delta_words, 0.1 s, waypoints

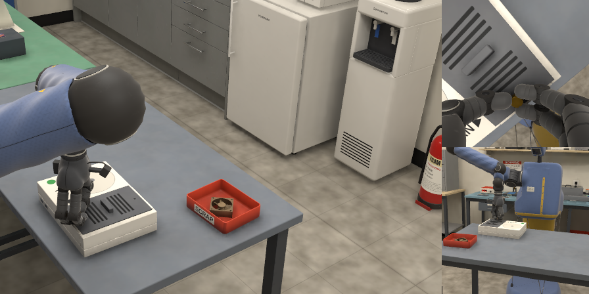R -302 951 1250, 0 100 0, -17 0 -99, 3, tips 0 -16 158, 15 8 159, -15 11 160. Camera 1020, 2 51 86, 100 -5 0

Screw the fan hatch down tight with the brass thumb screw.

R near 1 cw 24 close 3t500507497i500496498m500494497
